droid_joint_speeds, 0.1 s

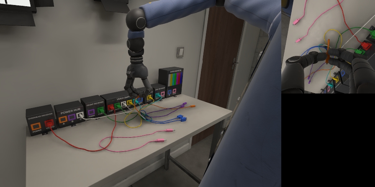R joints 121 33 -118 117 -74 15 147, 682 -171 152, 3 -8 -100, 92 40 0, 2, tips 0 -15 159, 15 9 159, -15 12 160. Torso joints 660. Base. Camera 82 250 423, 77 -55 -33, -58 -81 0

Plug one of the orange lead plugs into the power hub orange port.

[-0.04, -0.41, 0.10, -0.28, 0.17, 0.13, -0.66, 1.00, 0.000, 0.000, 0.000, 0.000, 0.000, 0.000, 0.000, 0.000, 0.000, 0.013, 0.000, 0.000, 0.00]
